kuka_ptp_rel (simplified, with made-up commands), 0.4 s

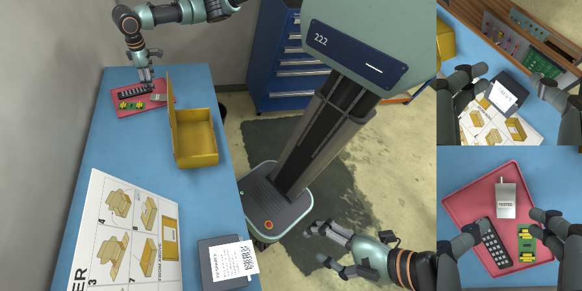R joints 6 55 85 54 -101 -61, 400 -543 117, -14 1 -99, 54 84 -7, 48, tips 0 -33 145, 12 32 146, -12 32 147. L joints -17 55 123 79 -70 -72, 371 247 152, 14 -57 -81, 10 82 -56, 50, tips 0 34 146, 12 -33 146, -12 -33 147. Torso joints 783. Base. Camera 638 169 662, -39 -44 -81, -80 60 6

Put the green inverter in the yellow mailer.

R: PTP_REL {A1 6.90, A2 -6.84, A3 -12.42, A4 -7.56, A5 9.00, A6 -8.17}
L: PTP_REL {A1 -0.21, A2 0.26, A3 0.13, A4 0.09, A5 0.31, A6 0.05}
L: GRIP(50.3)
